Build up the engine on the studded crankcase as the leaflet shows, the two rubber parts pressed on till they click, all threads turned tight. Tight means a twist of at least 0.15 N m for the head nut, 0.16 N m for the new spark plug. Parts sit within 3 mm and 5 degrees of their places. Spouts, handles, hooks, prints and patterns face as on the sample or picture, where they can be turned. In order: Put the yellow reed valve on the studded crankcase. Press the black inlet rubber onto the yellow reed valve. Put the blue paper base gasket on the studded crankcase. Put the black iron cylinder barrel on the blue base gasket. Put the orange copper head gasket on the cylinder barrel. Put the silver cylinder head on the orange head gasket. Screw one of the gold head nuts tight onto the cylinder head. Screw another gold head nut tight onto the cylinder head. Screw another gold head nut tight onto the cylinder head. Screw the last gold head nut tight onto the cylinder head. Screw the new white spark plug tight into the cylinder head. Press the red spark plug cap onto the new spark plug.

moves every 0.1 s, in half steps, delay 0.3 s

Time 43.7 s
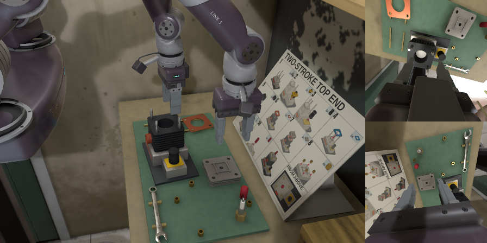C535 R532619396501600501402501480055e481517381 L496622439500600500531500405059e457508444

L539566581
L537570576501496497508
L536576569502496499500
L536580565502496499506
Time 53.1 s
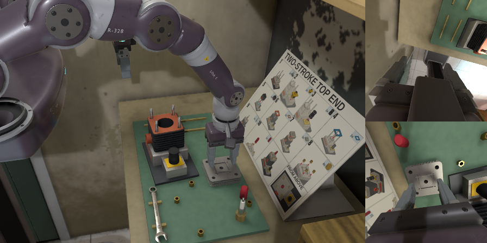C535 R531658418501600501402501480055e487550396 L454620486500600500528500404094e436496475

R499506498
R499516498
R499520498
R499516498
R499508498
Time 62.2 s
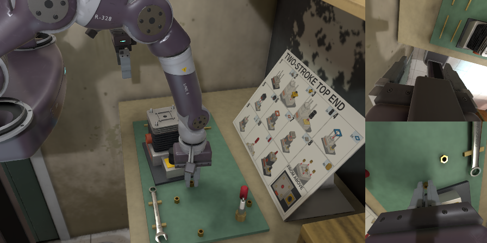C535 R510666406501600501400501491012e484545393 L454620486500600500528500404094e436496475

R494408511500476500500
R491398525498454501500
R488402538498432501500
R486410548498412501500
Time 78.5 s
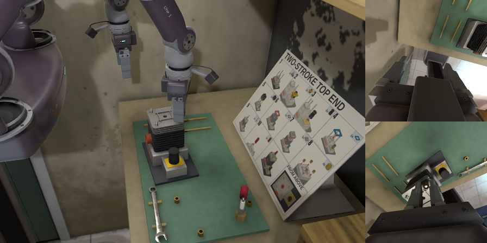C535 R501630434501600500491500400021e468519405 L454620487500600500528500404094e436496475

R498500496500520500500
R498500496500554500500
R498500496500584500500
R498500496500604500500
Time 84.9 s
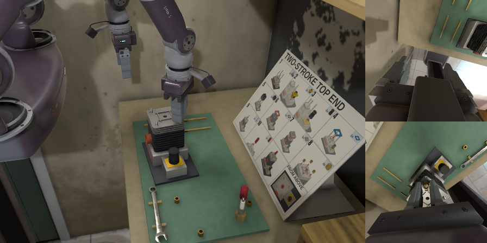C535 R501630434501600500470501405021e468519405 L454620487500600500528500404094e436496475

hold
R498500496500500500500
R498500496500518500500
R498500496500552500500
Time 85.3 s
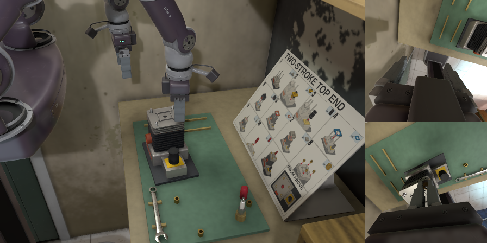C535 R501630434501600500501500400012e468519405 L454620487500600500528500404094e436496475

R498500496500582500500
R498500496500598500500
R498500496500608500500
R499500498500612500500
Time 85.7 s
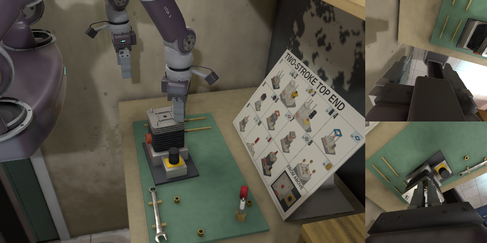C535 R501630434500600500477500403012e468519405 L454620487500600500528500404094e436496475

R499500498499610498500
R499500498499610498500
R499500498499600498500
R499500498499578498500
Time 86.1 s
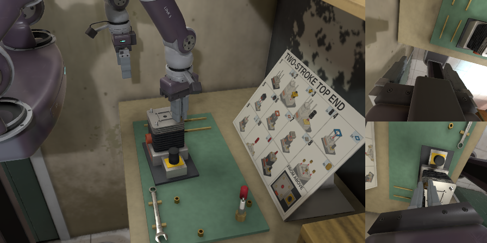C535 R501630434500600500414501449012e468519405 L454620486500600500528500404094e436496475

R499500498499548498500
R499500498499522498500
hold
hold
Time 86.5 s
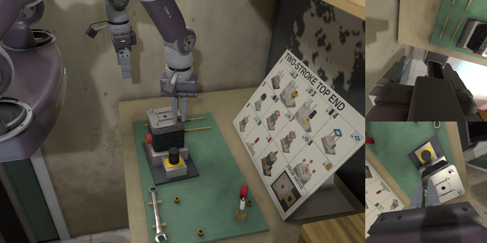C535 R501631434500600500401500511012e468519405 L454620486500600500528500404094e436496475

R499500498499532498500
R499500498499568498500
R499500498499592498500
R499500498499604498500
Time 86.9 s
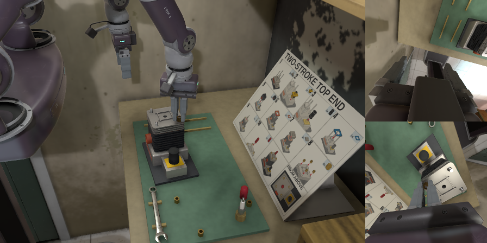C535 R501631434500600500402500519012e468519405 L454620486500600500528500404094e436496475

R499500498499610498500
R499500498499612498500
R499500498499612498500
R499500498499606498500
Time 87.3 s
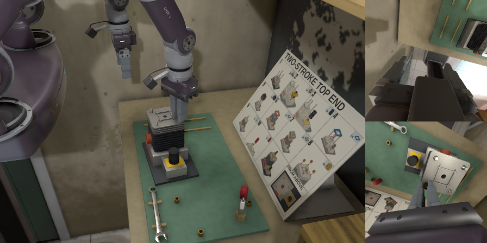C535 R501631434500600501437500578012e468519405 L454620486500600500528500404094e436496475

R501500497500588500500
R501500497500564500500
R501500497500536500500
hold
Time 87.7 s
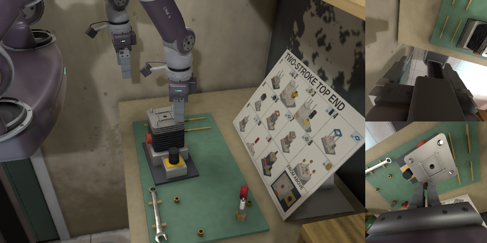C535 R501631434501600501511499599012e468519405 L454620487500600500528500404094e436496475

hold
hold
R500500496500532500500
R500500496500568500500
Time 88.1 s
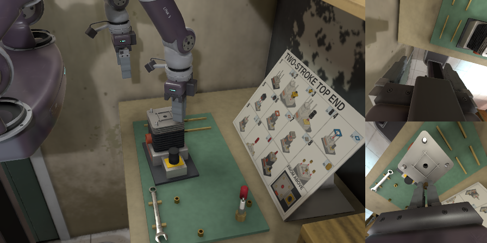C535 R501631434501600501533499594012e468519405 L454620487500600500528500404094e436496475

R500500496500594500500
R500500496500604500500
R498500496500610500500
R498500496500612500500
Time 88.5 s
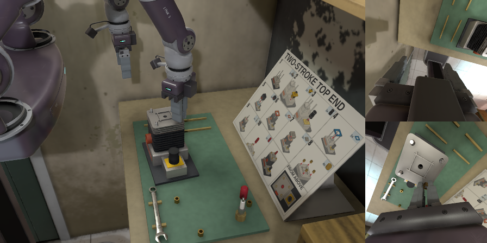C535 R501631434501600501562499578012e468519405 L454620487500600500528500404094e436496475

R498500496500612500500
R498500496500606500500
R498498496500588500500
R498498496500564500500
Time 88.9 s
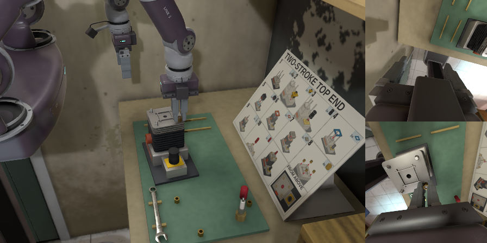C535 R501631434501600501600499509012e468519405 L454620487500600500528500404094e436496475

R498498496500534500500
R498498496500512500500
hold
hold
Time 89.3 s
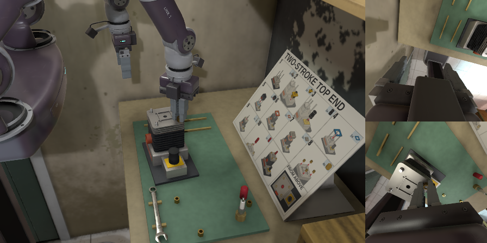C535 R501631434501600501588500453012e468519405 L454620487500600500528500404094e436496475

R498498496500498500510
R498498496500498500509
hold
hold
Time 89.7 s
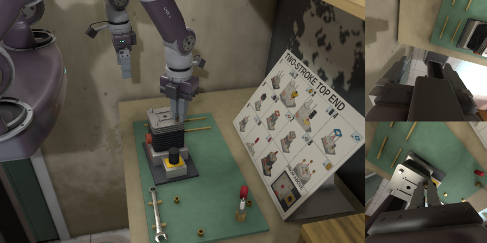C535 R501631434501600501587500451013e468519405 L454620487500600500528500404094e436496475

R499498498500494500500
R499500498500464500500
R499498498500430500500
R497498499500406500500
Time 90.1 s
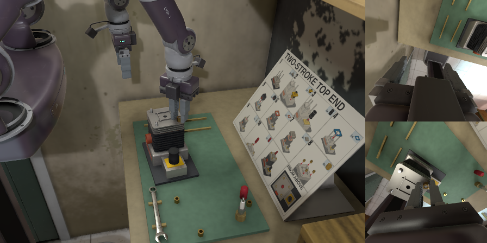C535 R501631434501600501588500452021e468519405 L454620486500600500528500404094e436496475

R497498499500392500500
R497500497500384500500
R498498496500384500500
R499498498500384500500
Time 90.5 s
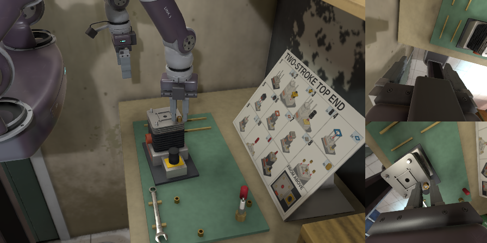C535 R501631434501600500600499504021e468519405 L454620486500600500528500404094e436496475

R499498498500384500500
R499498498500384500500
R499498498500384500500
R499498498500384500500
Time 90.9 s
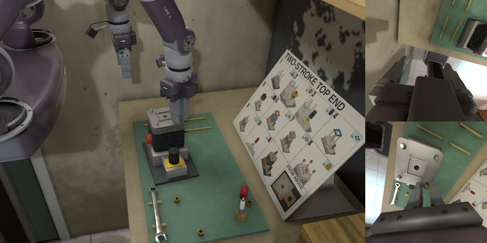C535 R501631434501600500563499578021e468519405 L454620486500600500528500404094e436496475

R498498496500384500500
R498498496500384500500
R497498497498384501500
R497498499498384501500
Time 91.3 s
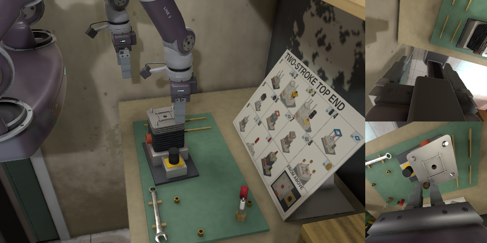C535 R501631434501600501482500598021e468519405 L454620487500600500528500404094e436496475

R499498498500384500500
R499500498500384500500
R497500497500386500500
R497498499500384500500
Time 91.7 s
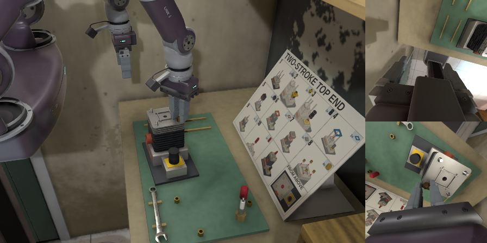C535 R501631434501600500414501551021e468519405 L454620486500600500528500404094e436496475

R499498498500384500500
R499498498500384500500
R498498496500384500500
R498498496500384500500
